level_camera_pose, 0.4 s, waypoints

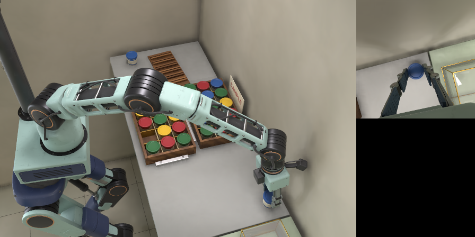R 291 1072 623, 17 98 6, 28 1 -96, 47. Base. Camera 1130, 0 75 66, 100 0 0
R573768406517598506528501404047 B500500500

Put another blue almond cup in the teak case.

R570754407517598505527501404044
